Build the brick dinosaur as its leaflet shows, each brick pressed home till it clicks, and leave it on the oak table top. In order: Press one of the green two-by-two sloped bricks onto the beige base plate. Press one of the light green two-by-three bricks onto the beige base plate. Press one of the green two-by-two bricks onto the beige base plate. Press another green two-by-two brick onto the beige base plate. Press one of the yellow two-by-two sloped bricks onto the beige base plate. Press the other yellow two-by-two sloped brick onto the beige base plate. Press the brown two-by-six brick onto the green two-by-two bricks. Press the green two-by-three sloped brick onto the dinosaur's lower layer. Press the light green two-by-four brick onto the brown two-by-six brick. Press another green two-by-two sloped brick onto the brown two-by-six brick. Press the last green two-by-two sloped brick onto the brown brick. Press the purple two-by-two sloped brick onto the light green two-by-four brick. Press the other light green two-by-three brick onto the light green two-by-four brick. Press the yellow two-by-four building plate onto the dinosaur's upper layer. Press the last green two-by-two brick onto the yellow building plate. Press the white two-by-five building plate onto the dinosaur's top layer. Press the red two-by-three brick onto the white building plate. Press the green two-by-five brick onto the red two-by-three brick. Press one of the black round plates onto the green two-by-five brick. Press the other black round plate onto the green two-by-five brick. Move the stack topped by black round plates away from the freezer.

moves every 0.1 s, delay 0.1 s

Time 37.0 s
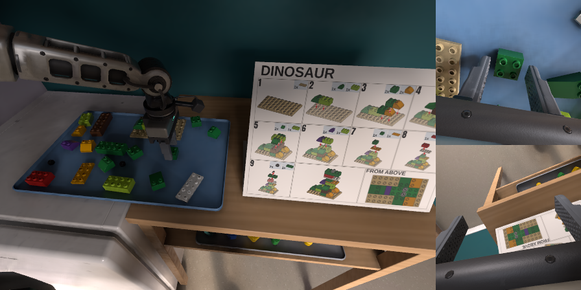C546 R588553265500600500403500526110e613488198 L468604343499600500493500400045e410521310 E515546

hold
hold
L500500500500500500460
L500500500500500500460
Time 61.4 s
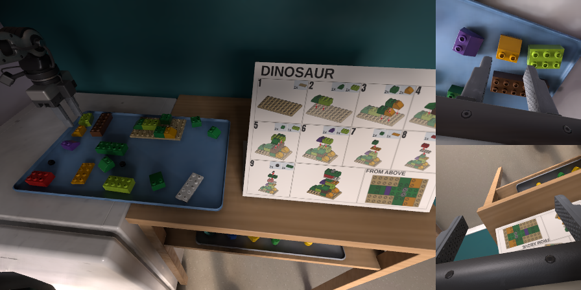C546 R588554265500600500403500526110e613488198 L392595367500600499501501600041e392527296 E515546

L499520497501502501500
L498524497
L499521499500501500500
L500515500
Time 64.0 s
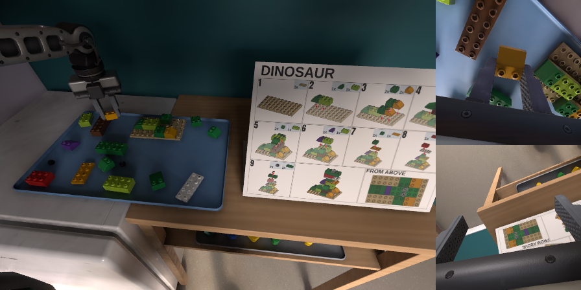C546 R588554265500600500403500526110e613488198 L421594371499600500597501526030e400524304 E515546

L533498506500543500500
L533497506500543500500
L533498506500542500500
L533498506500542500500
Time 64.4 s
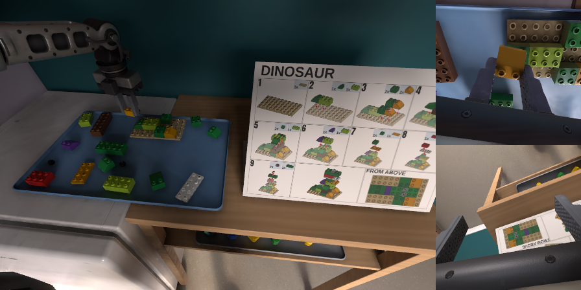C546 R588554265500600500403500526110e613488198 L437593374500600500590500456030e409525310 E515546

L533498506500543500500
L533498506500543500500e523499512
L533498506500543500500e524498511
L533497506500542500500
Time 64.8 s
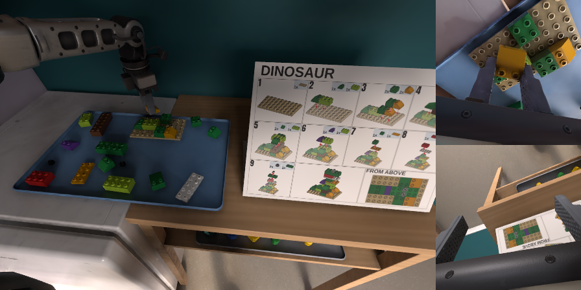C546 R588554265500600500403500526110e613488198 L449592376500600500553500415030e416525314 E515546

L531500506500540500500
L524509505500531500500
L515518502500520500500
L506516501500509499500
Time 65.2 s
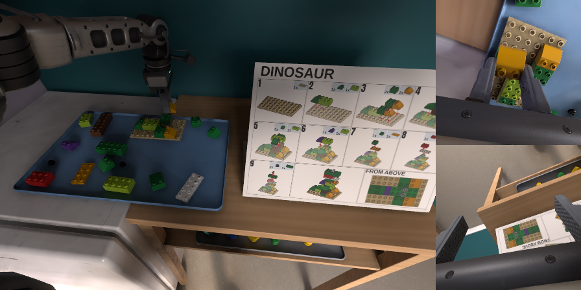C546 R588554265500600500403500526110e613488198 L463594379499600500497500400030e427528318 E515546

L502508501500503500500
L500502500
L500501499500500500500
hold
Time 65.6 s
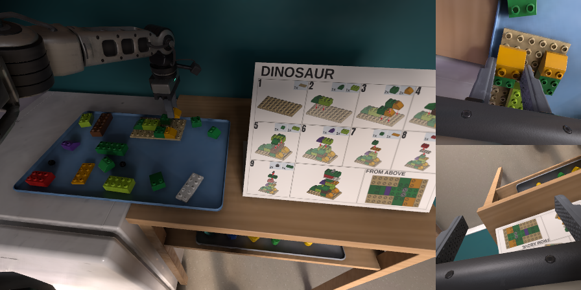C546 R588554265500600500403500526110e613488198 L464598379499600500491500400030e428529318 E515546

hold
L499503500
L499507500
L499509500
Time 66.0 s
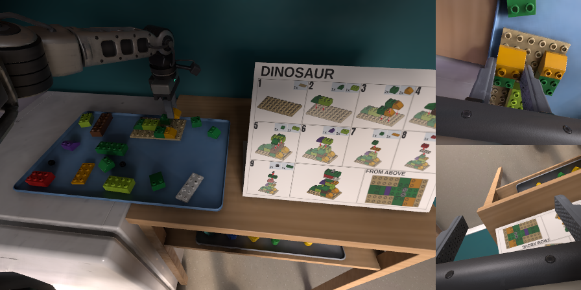C546 R588554265500600500403500526110e613488198 L463599379500600500492500400030e428530318 E515546

L499510500
L499509500
L499508500
L499509500
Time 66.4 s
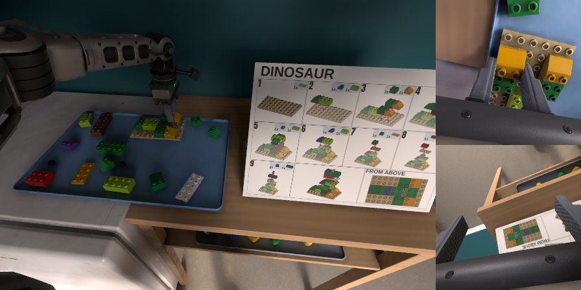C546 R588554265500600500403500526110e613488199 L463602379500600500492500400030e428531318 E515546

L499511500
L499514500
L499518500
L499521500
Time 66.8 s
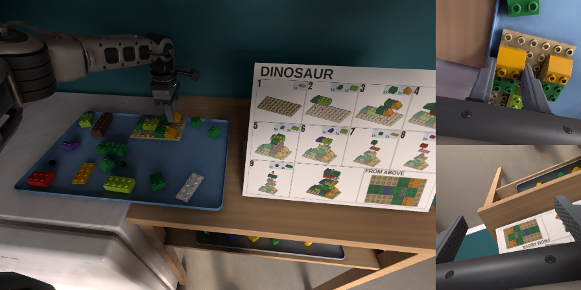C546 R588554266500600500403500526110e613488199 L463602380500600500492500400030e428532319 E515546

L499524500
hold
hold
L499519500
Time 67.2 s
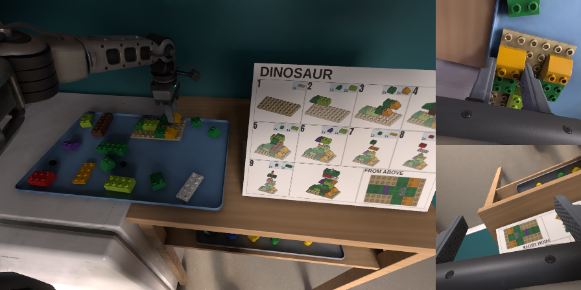C545 R588554266500600501403500526110e613488200 L463602380499600501492501400030e429532320 E515546

L499515500
L499514500
hold
hold
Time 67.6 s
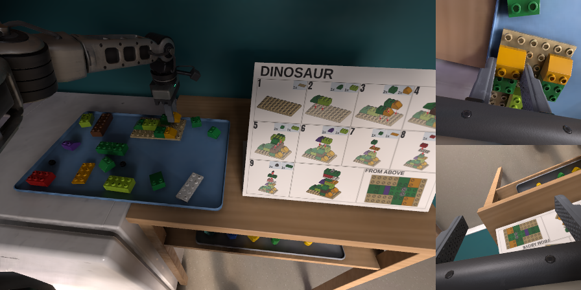C546 R588554265500600500403500526110e613488199 L463602380499600500492500400030e428532319 E515546

L499500500
L501488498
L509481488
L519480475
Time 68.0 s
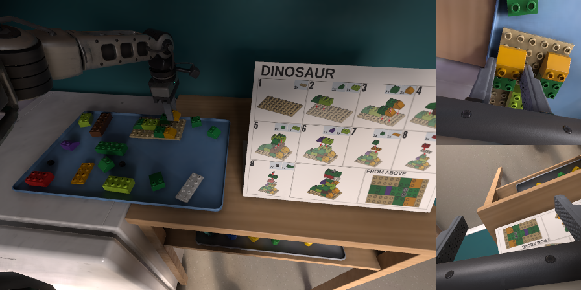C546 R588554265500600500403500526110e613488198 L465597377500600500492500400030e426529317 E515546

L527490464
L530499460e492488496
L527510464e498496499
L520519472e502503501
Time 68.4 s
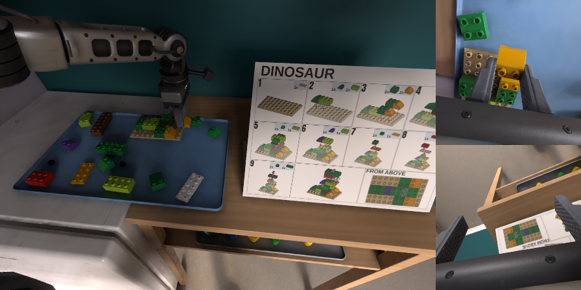C546 R588554265500600500403500526110e613488198 L475595363500600500492500400030e423525316 E515546

L511525485e503511502
L504524495e504510502
L501517499e502509501
L500509500e500505500
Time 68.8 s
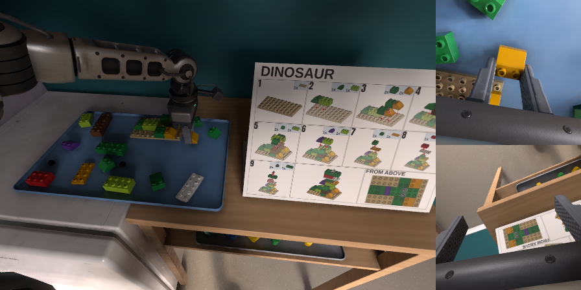C546 R588553265500600500403500526110e613488198 L479605358500600500492500400030e424528317 E515546

hold
L500501501500500500510
hold
L500501500
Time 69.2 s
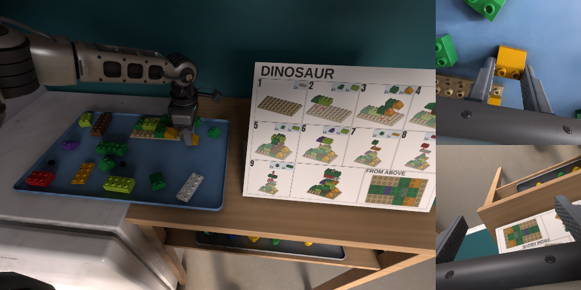C546 R588554265500600500403500526110e613488198 L479606358500600500492500400041e424529317 E515546

hold
hold
L502500500
L504499500
L505499500
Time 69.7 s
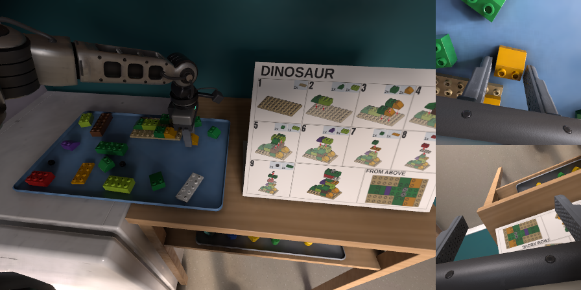C546 R588554265500600500403500526110e613488198 L479606358500600500492500400040e424529317 E515546

L505500500
hold
hold
L500500500500500500460
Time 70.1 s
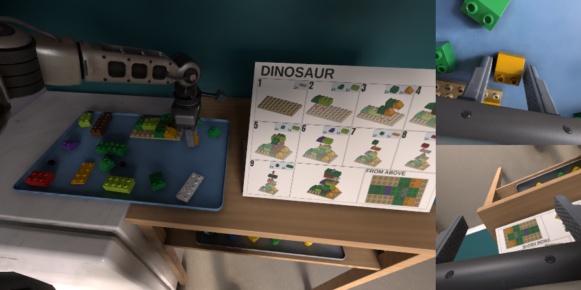C546 R588554265500600500403500526110e613488198 L481606358500600500492500400040e426529317 E515546

hold
hold
hold
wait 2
L500493500
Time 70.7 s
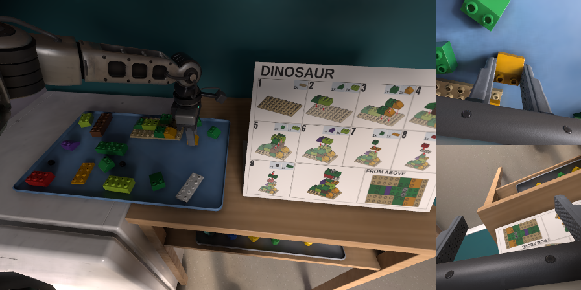C546 R588554265500600500403500526110e613488198 L481606358500600500492500400030e426529318 E515546

L498485502
L491474513
L481468526
L471472539
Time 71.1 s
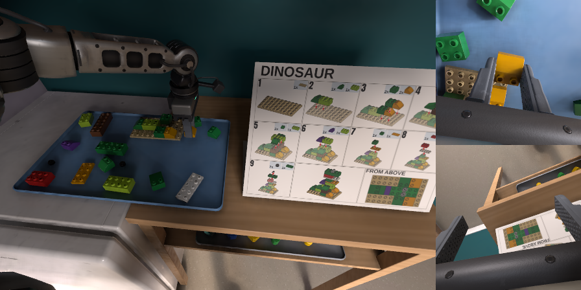C546 R588554265500600500403500526110e613488198 L479598361500600500492500400030e425527317 E515546

L466485546
L473503537
L483515522
L493515510
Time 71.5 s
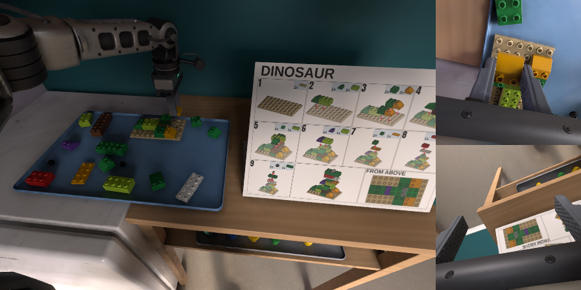C546 R588554265500600500403500526110e613488198 L466594377500600499492499400030e427527318 E515546

L498509504
hold
hold
hold
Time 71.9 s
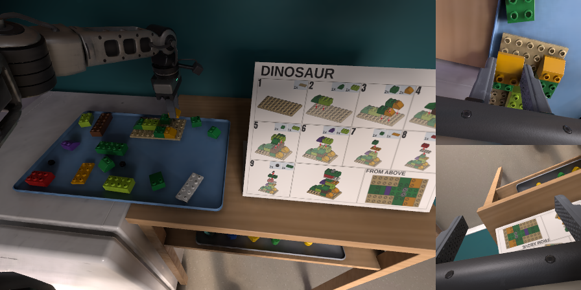C546 R588554265500600500403500526110e613488198 L465598379500600500491500400030e429529318 E515546

hold
L500508499
L500515499
L499515499
L499509500501501500500
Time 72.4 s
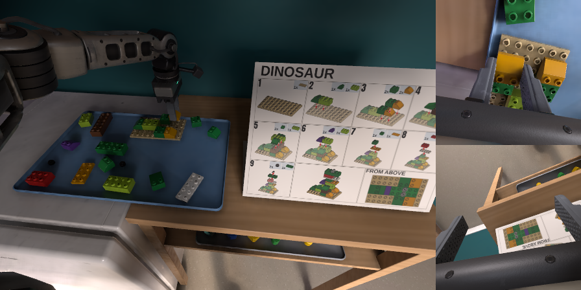C546 R588554265500600500403500526110e613488198 L465601379500600500492500400030e429531318 E515546

L499506500
L500506500500500500500
L500507500
L500509500
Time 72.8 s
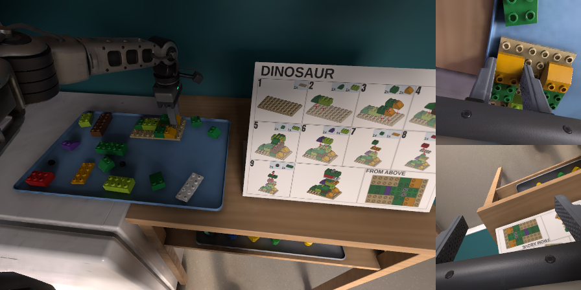C546 R588554265500600500403500526110e613488198 L465604379500600500491500400030e429532319 E515546

L500512500
L500513500
hold
L500511500
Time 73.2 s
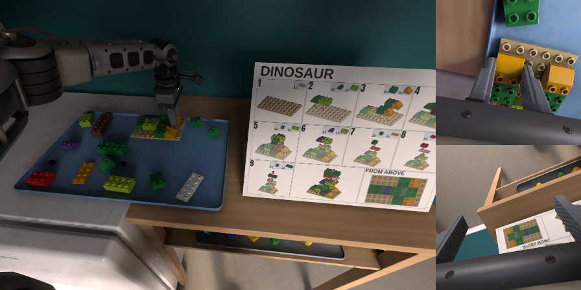C546 R588554265500600500403500526110e613488199 L465605379500600500491500400030e430533319 E515546

L500507500
L500503500
L500502500
hold
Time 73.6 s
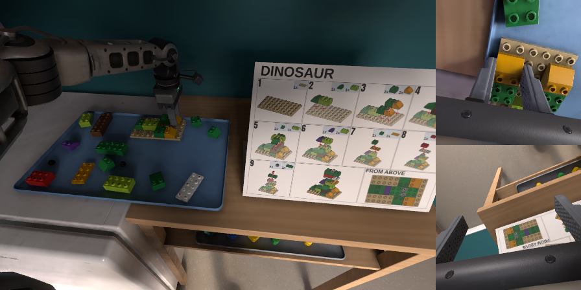C546 R588554265500600500403500526110e613488198 L465605379500600500491500400030e429533319 E515546

hold
L500501500500500500511
L500499500
L500490500
L498481500500498500504
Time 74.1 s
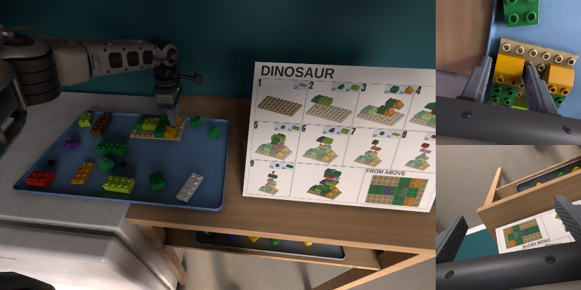C546 R588554265500600500403500526110e613488198 L465604379500600500491500400041e429532318 E515546

L487478499500489500500
L473481498500478500500
L461486498500469500500e474489491
L455492498500464500500e473491489
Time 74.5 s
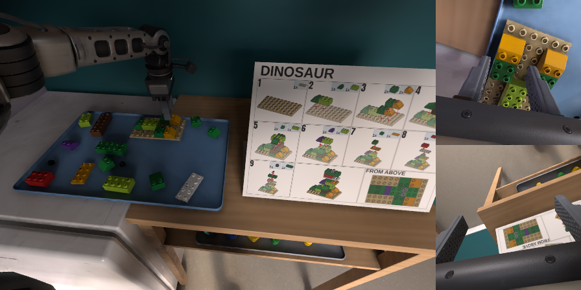C546 R588554265500600500403500526110e613488198 L457596378500600500513500401045e421527316 E515546

L453494497500462499500
L453494497500462499500
L453494497500462500500
L453495498500462501500
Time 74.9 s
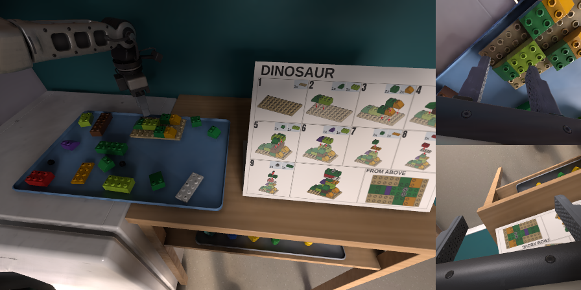C546 R588553265500600500403500526110e613488198 L440593377501600500558500419045e412526312 E515546

L453495498500462500500
L453494497500461500500
L454495497500462500500
L457498498500465500500
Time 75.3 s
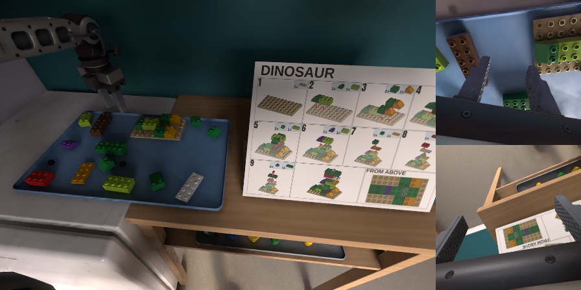C546 R588553265500600500403500526110e613488198 L417590376500600500595500470045e402525305 E515546

L468507498500474500500
L482516499499485500500
L493515500
L499508500500499501500
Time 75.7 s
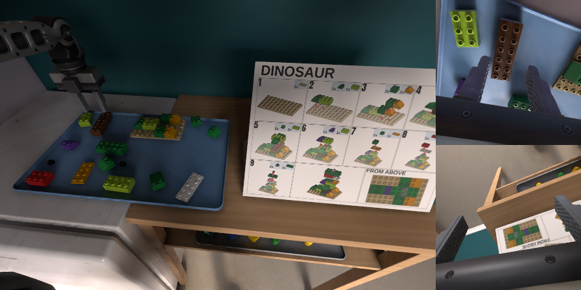C546 R588553265500600500403500526110e613488198 L406593375500600500600500502045e401527304 E515546

L501502500
hold
hold
L499510499500501500500
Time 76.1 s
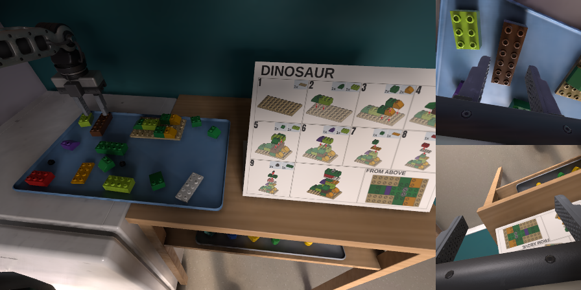C546 R588553265500600500403500526110e613488198 L406595375500600500600500503045e401528304 E515546

L499520498
L499524498500501499500
L500521499e502506503
L500514500
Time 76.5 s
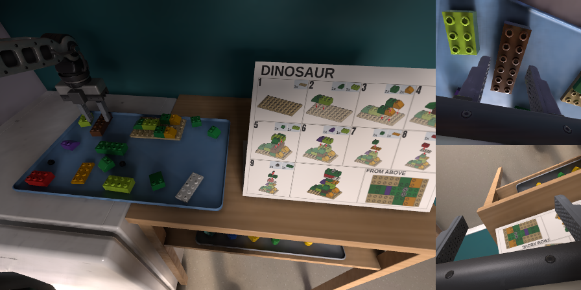C546 R588553265500600500403500526110e613488198 L405602374500600500600500502045e401531304 E515546

L500508500
hold
hold
L500499501500500500460
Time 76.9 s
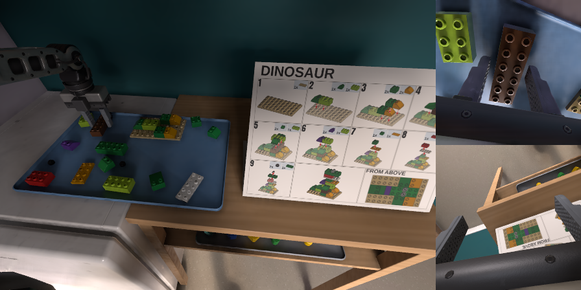C546 R588554265500600500403500526110e613488198 L405606374501600500600499501045e402532305 E515546

L500500500500500500460
L500500500500500500466
hold
hold
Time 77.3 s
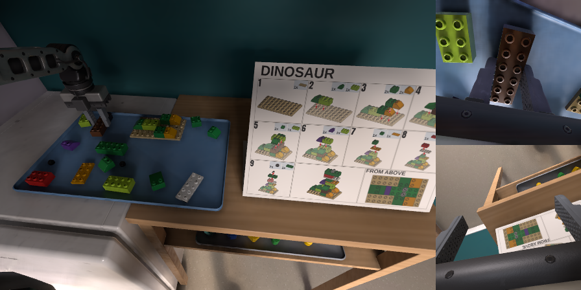C546 R588554265500600500403500526110e613488198 L405606375500600500600500501030e402532305 E515546

hold
L500488500
L503476500
L518472499500501500500
L535477497500502500500
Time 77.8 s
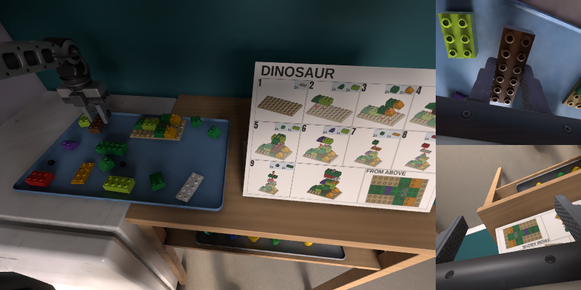C546 R588554265500600500403500526110e613488198 L406600375500600500600500501030e401528304 E515546

L550485497500503500500
L558491496500504500500
L562493496500504500500e518491513
L562493496500504500500
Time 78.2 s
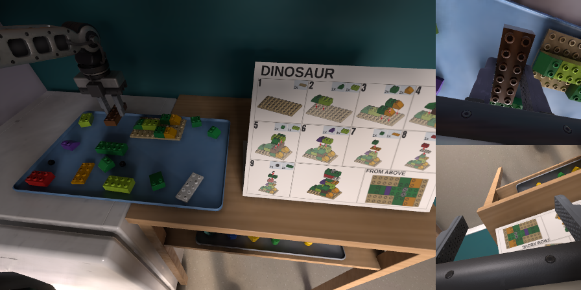C546 R588554265500600500403500526110e613488198 L425594373500600500600500497030e403526306 E515546

L561494496499503500500
L556497497500503500500
L540507497500503499500
L522516498
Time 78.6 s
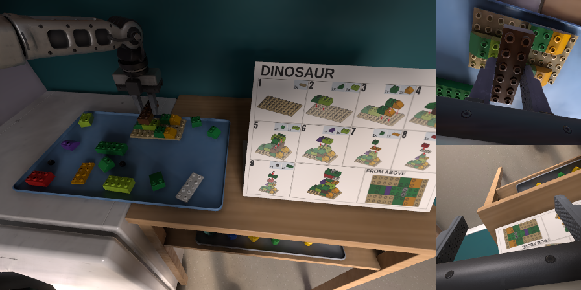C546 R588554265500600500403500526110e613488198 L453592372500600500600500491030e415523313 E515546

L508515500
L502508501
L500503500
hold
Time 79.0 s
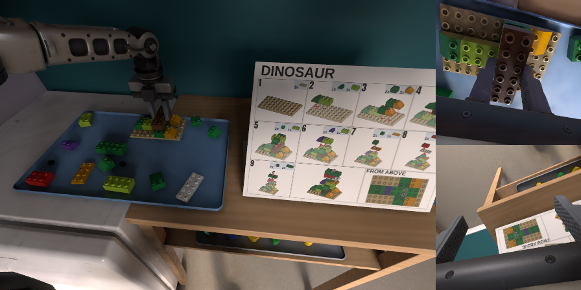C546 R588554265500600500403500526110e613488198 L457597371501600500600499491030e416525314 E515546

hold
hold
L500502500
L500504500500500501500
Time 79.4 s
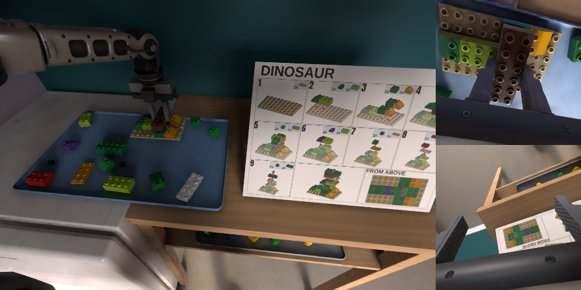C546 R588554265500600500403500526110e613488198 L456597371501600500600499491030e416525314 E515546

L500505500
L500505500
L499508500
L499512500
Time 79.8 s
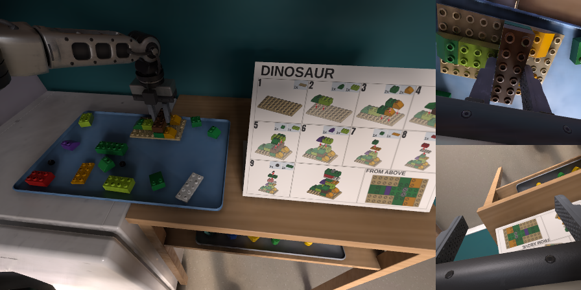C546 R588554265500600500403500526110e613488198 L456599371500600500600500491030e417526314 E515546

L499516500
L499519500
L499517500
L499516500
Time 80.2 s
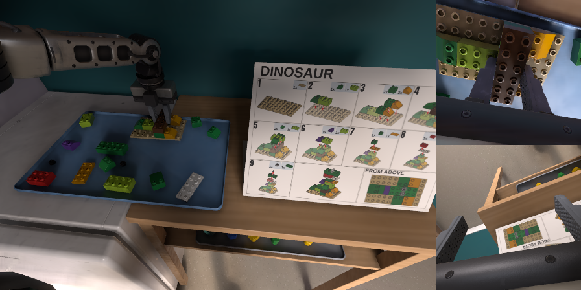C545 R588554266500600500403500526110e613488199 L456600372500600501600500491030e417527315 E515546

L499510500
L499503500
L499502500
hold
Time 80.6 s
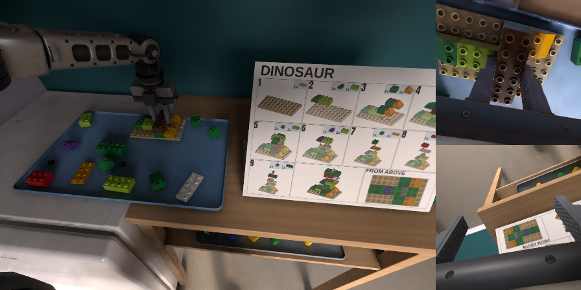C546 R588554265500600500403500526110e613488198 L456599371500600501600500490030e416526314 E515546

hold
hold
L500501500499500500511
L500498500
L500490500
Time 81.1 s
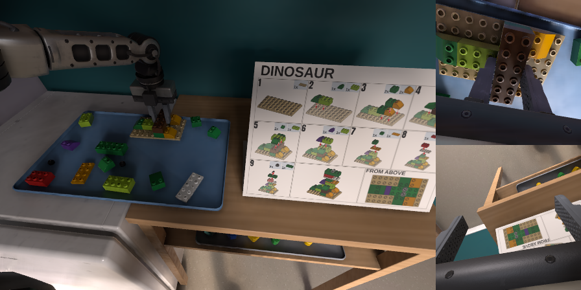C546 R588553265500600500403500526110e613488198 L456600371500600500600500490041e417527314 E515546

L501482497500499500504
L502480482500494500500
L503482465500489500500e478483487
L504488450500486500500
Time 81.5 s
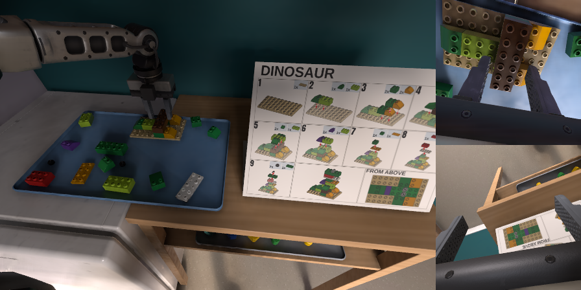C546 R588554265500600500403500526110e613488198 L457594368500600500600500494045e414524312 E515546

L506494442500483500500
L506497439499482500500
L506497438499482500500
L506498438499482500500
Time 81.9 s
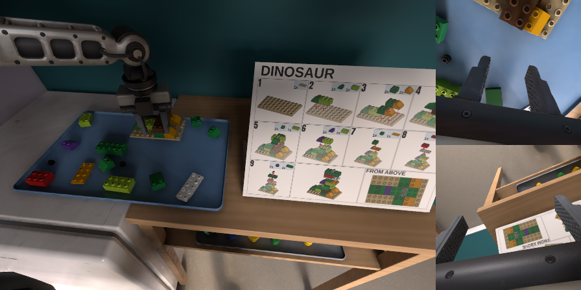C546 R588554265500600500403500526110e613488198 L459590345500600501599500517045e402519304 E515546

L506500443499483500500
L504509460499488500500e492502493
L503517478499493500500e498501499
L501516491e502502502
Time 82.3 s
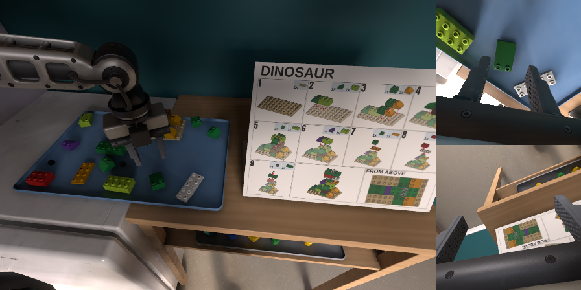C546 R588554265500600500403500526110e613488198 L461592322500600500592500540045e396520299 E515546

L500509497e500503501
L500503499500500500500
hold
hold
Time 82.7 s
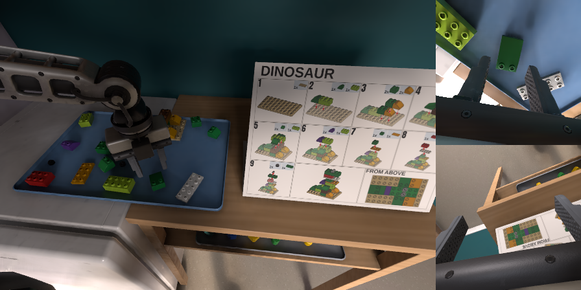C546 R588554265500600500403500526110e613488198 L462595320500600500591500542045e396521299 E515546

L500510501
L500520501
L500524501
L501522500
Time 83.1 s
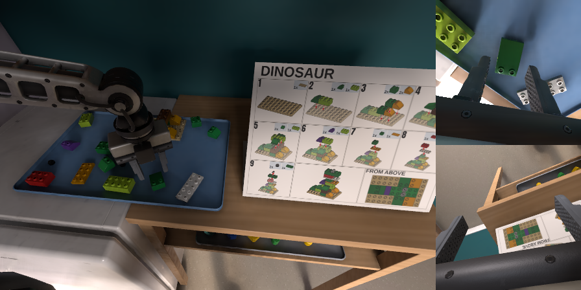C546 R588554265500600500403500526110e613488198 L462599321500600500591500541045e396522300 E515546

L500515500
L500507500
L500502500
hold
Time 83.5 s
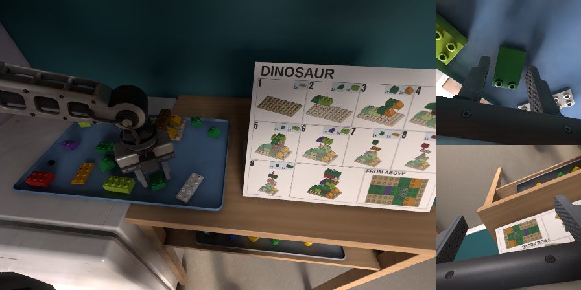C546 R588554265500600500403500526110e613488198 L462606321500600500591500541045e398525301 E515546

L500500500
L500500500500500500460
L500500500500500500460
L500500500500500500469
